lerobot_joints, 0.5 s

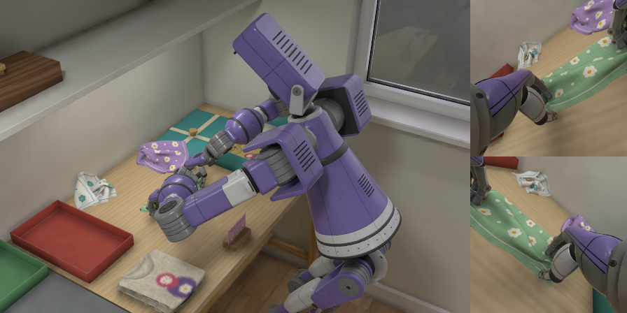R joints 92 32 -95 101 28 -64 78, 530 -50 17, 1 0 -100, 99 14 1, 37, tips 15 20 125, 21 71 125, 4 73 126, -13 71 122. L joints 82 48 -84 109 25 -66 76, 514 158 17, 0 0 -100, -100 -3 0, 29, tips 15 -25 124, 21 -71 125, 4 -67 125, -13 -67 122. Torso joints 424. Base. Camera -515 1331 1281, 44 -70 -55, -85 -53 0
{"right_j1.pos": 92.0, "right_j2.pos": 32.4, "right_j3.pos": -95.2, "right_j4.pos": 101.1, "right_j5.pos": 27.9, "right_j6.pos": -64.2, "right_j7.pos": 77.7, "right_grip.pos": 38, "right_thumb_x.pos": 15.4, "right_thumb_y.pos": 20.3, "right_thumb_z.pos": 124.7, "right_index_x.pos": 21.0, "right_index_y.pos": 71.3, "right_index_z.pos": 125.4, "right_middle_x.pos": 4.0, "right_middle_y.pos": 72.8, "right_middle_z.pos": 125.7, "right_ring_x.pos": -12.9, "right_ring_y.pos": 71.0, "right_ring_z.pos": 121.6, "left_j1.pos": 81.9, "left_j2.pos": 48.4, "left_j3.pos": -83.9, "left_j4.pos": 109.4, "left_j5.pos": 24.8, "left_j6.pos": -65.9, "left_j7.pos": 75.9, "left_grip.pos": 30, "left_thumb_x.pos": 15.0, "left_thumb_y.pos": -25.3, "left_thumb_z.pos": 124.2, "left_index_x.pos": 21.2, "left_index_y.pos": -70.7, "left_index_z.pos": 124.9, "left_middle_x.pos": 3.7, "left_middle_y.pos": -67.3, "left_middle_z.pos": 124.9, "left_ring_x.pos": -12.8, "left_ring_y.pos": -67.2, "left_ring_z.pos": 122.0, "t1.pos": 424.5, "forward.pos": 0.0, "left.pos": 0.0, "turn_left.pos": 0.0}

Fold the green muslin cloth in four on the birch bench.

{"right_j1.pos": 92.4, "right_j2.pos": 32.9, "right_j3.pos": -96.3, "right_j4.pos": 102.7, "right_j5.pos": 27.4, "right_j6.pos": -64.6, "right_j7.pos": 79.1, "right_grip.pos": 38, "right_thumb_x.pos": 14.8, "right_thumb_y.pos": 20.5, "right_thumb_z.pos": 124.8, "right_index_x.pos": 20.9, "right_index_y.pos": 72.6, "right_index_z.pos": 125.3, "right_middle_x.pos": 4.1, "right_middle_y.pos": 73.3, "right_middle_z.pos": 125.6, "right_ring_x.pos": -12.7, "right_ring_y.pos": 72.8, "right_ring_z.pos": 122.0, "left_j1.pos": 81.5, "left_j2.pos": 48.7, "left_j3.pos": -84.0, "left_j4.pos": 110.1, "left_j5.pos": 24.4, "left_j6.pos": -66.1, "left_j7.pos": 76.2, "left_grip.pos": 28, "left_thumb_x.pos": 14.5, "left_thumb_y.pos": -25.8, "left_thumb_z.pos": 124.0, "left_index_x.pos": 21.0, "left_index_y.pos": -68.0, "left_index_z.pos": 125.0, "left_middle_x.pos": 3.5, "left_middle_y.pos": -68.1, "left_middle_z.pos": 125.0, "left_ring_x.pos": -12.8, "left_ring_y.pos": -67.7, "left_ring_z.pos": 122.1, "t1.pos": 425.0, "forward.pos": 0.0, "left.pos": 0.1, "turn_left.pos": 0.0}
